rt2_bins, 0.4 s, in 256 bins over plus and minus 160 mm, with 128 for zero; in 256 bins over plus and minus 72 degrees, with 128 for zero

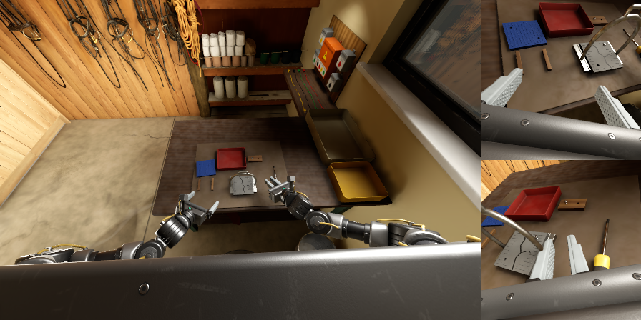R 493 -160 92, 80 40 -44, 41 -91 -7, 21. L 402 143 116, 75 -34 -57, -42 -91 0, 110. Base. Head -2 55. Camera 121 -4 818, 57 -2 -82, -4 -100 0

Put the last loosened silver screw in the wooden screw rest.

0 108 173 117 124 127 102 207 128 128 128 128 128 128 0 128 128 128 128 128
